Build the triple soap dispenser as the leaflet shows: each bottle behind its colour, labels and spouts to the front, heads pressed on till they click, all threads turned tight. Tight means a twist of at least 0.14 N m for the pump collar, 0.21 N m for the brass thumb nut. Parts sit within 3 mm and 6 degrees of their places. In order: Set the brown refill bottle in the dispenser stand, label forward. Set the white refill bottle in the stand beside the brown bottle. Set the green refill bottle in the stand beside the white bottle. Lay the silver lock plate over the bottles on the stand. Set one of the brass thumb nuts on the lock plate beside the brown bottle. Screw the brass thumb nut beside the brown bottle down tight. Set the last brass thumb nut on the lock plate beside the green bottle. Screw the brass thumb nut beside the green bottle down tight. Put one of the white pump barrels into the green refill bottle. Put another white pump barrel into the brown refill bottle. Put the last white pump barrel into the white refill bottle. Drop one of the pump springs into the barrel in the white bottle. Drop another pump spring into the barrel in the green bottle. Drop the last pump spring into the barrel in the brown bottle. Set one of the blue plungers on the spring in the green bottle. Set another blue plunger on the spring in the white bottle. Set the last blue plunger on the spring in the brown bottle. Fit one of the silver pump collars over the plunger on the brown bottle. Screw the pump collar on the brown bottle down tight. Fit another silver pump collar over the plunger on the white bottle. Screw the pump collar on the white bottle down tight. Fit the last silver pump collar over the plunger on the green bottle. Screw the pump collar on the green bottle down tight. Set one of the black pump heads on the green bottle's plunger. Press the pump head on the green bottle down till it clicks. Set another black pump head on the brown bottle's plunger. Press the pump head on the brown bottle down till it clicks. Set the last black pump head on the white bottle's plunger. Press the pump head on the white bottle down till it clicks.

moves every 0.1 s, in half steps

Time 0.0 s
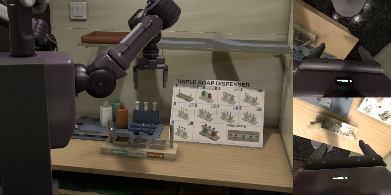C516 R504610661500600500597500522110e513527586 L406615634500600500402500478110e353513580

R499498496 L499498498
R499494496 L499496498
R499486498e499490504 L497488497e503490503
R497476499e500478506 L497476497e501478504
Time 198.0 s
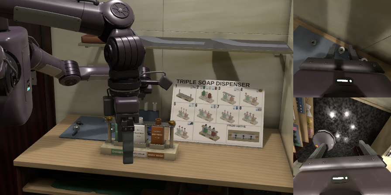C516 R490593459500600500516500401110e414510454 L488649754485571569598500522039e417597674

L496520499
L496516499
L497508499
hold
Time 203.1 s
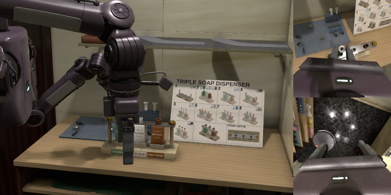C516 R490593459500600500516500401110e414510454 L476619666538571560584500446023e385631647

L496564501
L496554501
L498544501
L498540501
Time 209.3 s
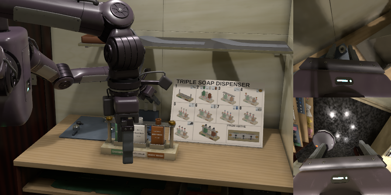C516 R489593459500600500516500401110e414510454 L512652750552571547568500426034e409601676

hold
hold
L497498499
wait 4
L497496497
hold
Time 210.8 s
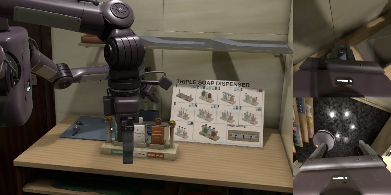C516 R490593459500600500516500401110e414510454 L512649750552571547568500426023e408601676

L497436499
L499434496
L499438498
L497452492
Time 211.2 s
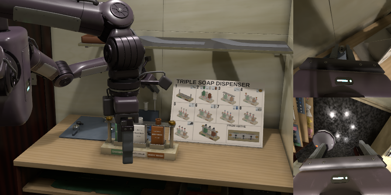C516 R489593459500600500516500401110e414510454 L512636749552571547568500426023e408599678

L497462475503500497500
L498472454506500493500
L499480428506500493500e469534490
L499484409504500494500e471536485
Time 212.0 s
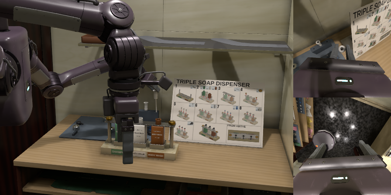C516 R489593459500600500516500401110e414510454 L512626714555566551568500426023e398610673

L496474397497500503500
L499472398497500503500
L499470398497500503500
L499470398496500501500
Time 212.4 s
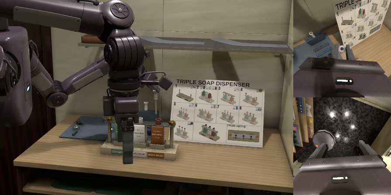C516 R489593459500600500516500401110e414510454 L512620691553568550568500427023e404617664

L497470399496500501500
L498472401497500503500
L497474405497500503500
L496474414
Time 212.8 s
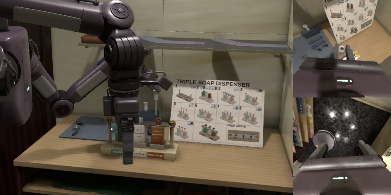C516 R490593459500600500516500401110e414510454 L511614670552570548568500427023e413624648

L497480433499500503500
L496486455
L498492477
hold
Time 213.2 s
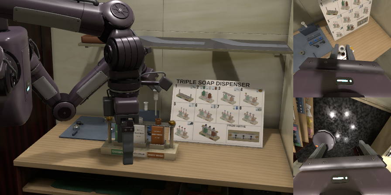C516 R490593459500600500516500401110e414510454 L511611661552571548568500427023e417625641

hold
hold
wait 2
L497500503
hold
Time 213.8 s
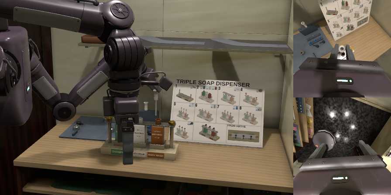C516 R490593459500600500516500401110e414510454 L511612661552571548568500427023e417625641

L497500503
hold
hold
L508508493498500501500
L516520486
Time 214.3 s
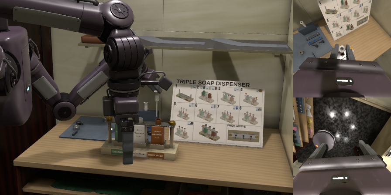C516 R489593459500600500516500401110e414510454 L513613660551572547568500426023e417624642

L513536489
L503548497
L498560501
L496562501
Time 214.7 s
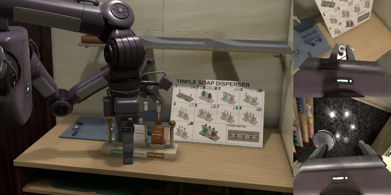C516 R490593459500600500516500401110e414510454 L514625659551571548568500427023e413623650

L496554501
L496542501
L498538501
L498538501
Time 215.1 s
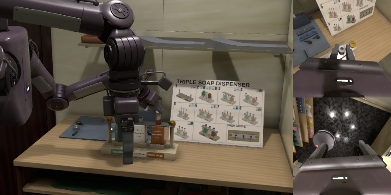C516 R490593459500600500516500401110e414510454 L514635659551572548568500427023e408619659

L498536501
L498532501
L496520501
hold
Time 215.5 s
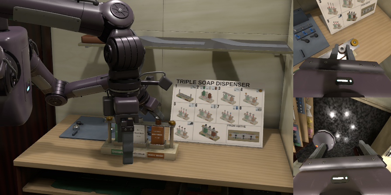C516 R489593459500600500516500401110e414510454 L514641659552571548568500427023e407616664

hold
hold
L498504501498500501516
hold
hold
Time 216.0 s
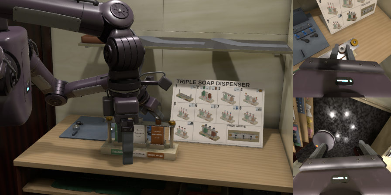C516 R489593459500600500516500401110e414510454 L514641659552571547568499427023e407616664

hold
hold
hold
hold
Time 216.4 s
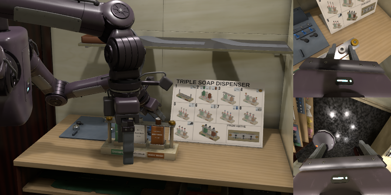C516 R490593459500600500516500401110e414510454 L515641659551572547568500427039e407616664

hold
hold
hold
L496484506
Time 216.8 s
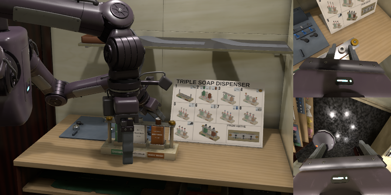C516 R489593459500600500516500401110e414510454 L514641659551572547568499427039e407616664

L496470512500498500500
L493470532498492501500
L490478555496488501500
L487490579497482503500
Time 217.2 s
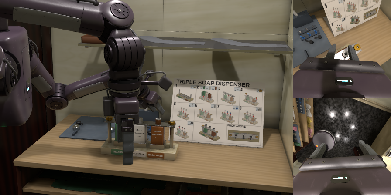C516 R489593459500600500516500401110e414510454 L513636666548573549572499430039e407619660

L483502598497476503500
L482510607497474503500e494488519
L482512607498474501500e494484524
L481514605498474501500e498476530
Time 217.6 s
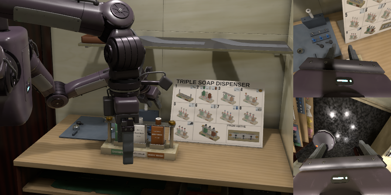C516 R490593459500600500516500401110e414510454 L510638688537575555584499445039e406617663

L481512605500474500500e503470531
L483512604500476500500
L482516602501476502500
L482514602503474501500
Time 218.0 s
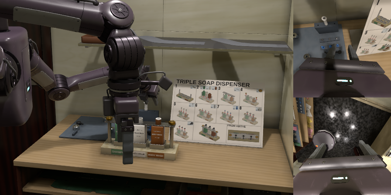C516 R489593459500600500516500401110e414510454 L506641712525576561593500463039e407611670

L482514602504474499500
L482514602504476499500
L481512601504476499500
L484512595506476498500
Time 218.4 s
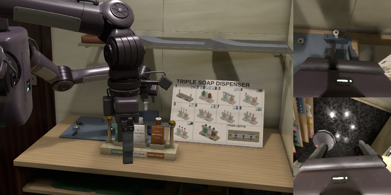C516 R489593459500600500516500401110e414510454 L503645735512574566598500482039e410602675

L485512587506478498500
L487508569506484498500
L491504546504490499500
L495500521502496499500
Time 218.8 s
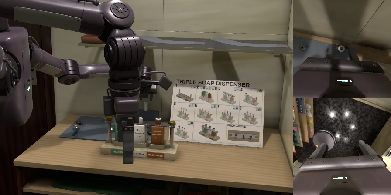C516 R490593459500600500516500401110e414510454 L500647752503572570600500495039e417596675

L497498503502498499500
hold
hold
hold
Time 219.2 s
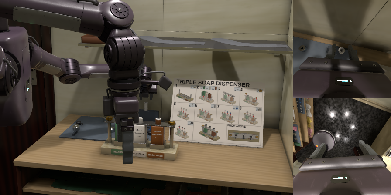C516 R489593459500600500516500401110e414510454 L500647752503571570600500496039e418595675

hold
L498498494
hold
hold
hold
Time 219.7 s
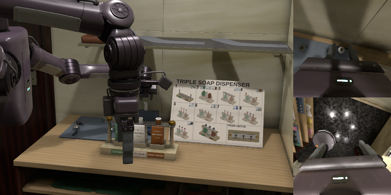C516 R489593459500600500516500401110e414510454 L500647752503571570600500496039e418596675

L497506499
L497516499
L497520499
L496516499
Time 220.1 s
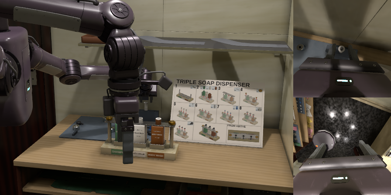C516 R490593459500600500516500401110e414510454 L500651752503571570600500496039e418596674

L496508499
L496502499
hold
L497498499500500500482
hold
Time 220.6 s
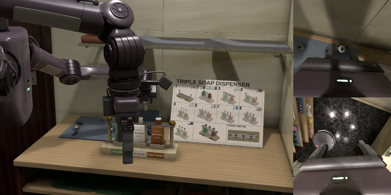C516 R489593459500600500516500401110e414510454 L500652752503571570600500496039e419596674

hold
hold
hold
hold
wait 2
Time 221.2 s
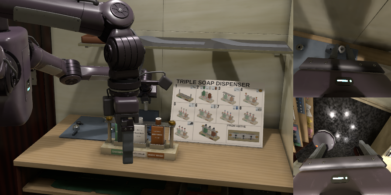C516 R489593459500600500516500401110e414510454 L500652752503571570600500496023e419596674

L497476497
L497454497
L496438499
L497432499
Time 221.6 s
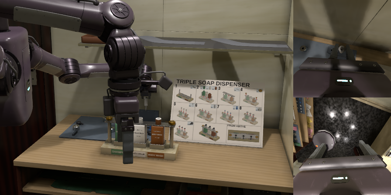C516 R489593459500600500516500401110e414510454 L500644752503571570600500496023e417595676

L497440499
L495452493500502500500
L495466476502506499500
L494476455504510501500
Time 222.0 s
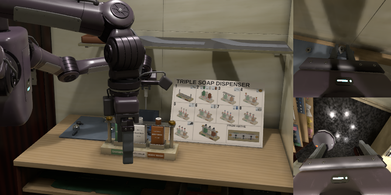C516 R490593459500600500516500401110e414510454 L500633750505571571600500494023e414594678

L492482431504516501500e459538498
L489486412503522501500e454548491
L488488402501524502500
L488484398496524501500
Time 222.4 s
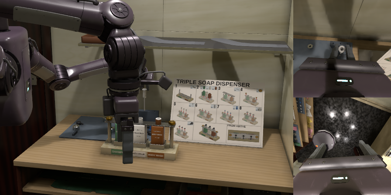C516 R489593459500600500516500401110e414510454 L498630732515569571598501478023e404604676

L489480395494526502500
L490478397495526504500
L490476397494526502500
L490476397496526501500
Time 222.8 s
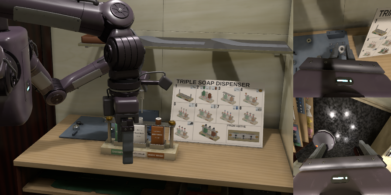C516 R489593459500600500516500401110e414510454 L496625709528572564591501459023e402617664

L490474397496526501500
L491472399498526501500
L491470399498528501500
L491468399499528498500
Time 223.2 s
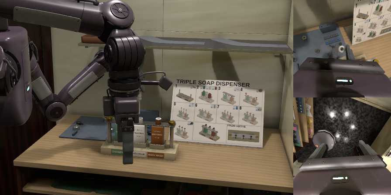C516 R489593459500600500516500401110e414510454 L494618687540572556581501441023e406628645

L492470403499524498500e509522426
L494474413500522500500e508516435
L494478432501518497500e509510450
L495484453501514497500e505504466
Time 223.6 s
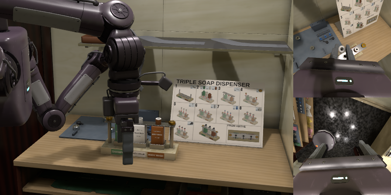C516 R489593459500600500516500401110e414510454 L492612668550571549570500429023e407632630

L496492478
hold
hold
L498500501
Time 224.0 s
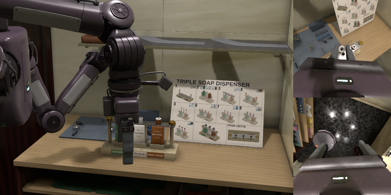C516 R490593459500600500516500401110e414510454 L492612665552571548568500427023e407632628

L499500498
L507508491
L516520486
L512536491
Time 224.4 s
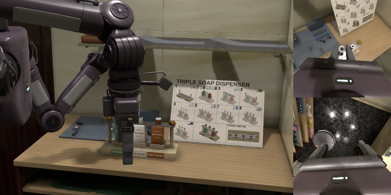C516 R489593459500600500516500401110e414510454 L494614662552571548568500427023e407632631

L504550499
L500560500
L496562501
L496554501
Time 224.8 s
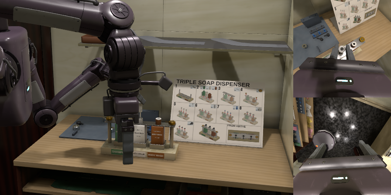C516 R489593459500600500516500401110e414510454 L495627662552571548568500427023e397631644

L498542501
L498538501
L498538501
L498538501
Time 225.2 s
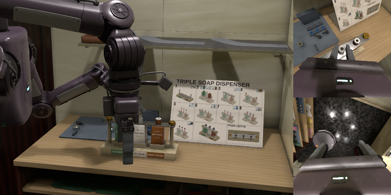C516 R490593459500600500516500401110e414510454 L495635662552571548568500427023e391625658

L496534501
L496520501
hold
hold
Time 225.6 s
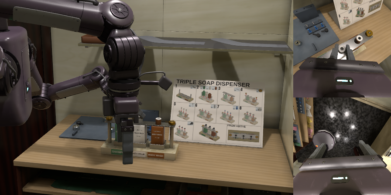C516 R489593459500600500516500401110e414510454 L495641662552571548568500427023e389620665

hold
L498504501499502503516
hold
hold
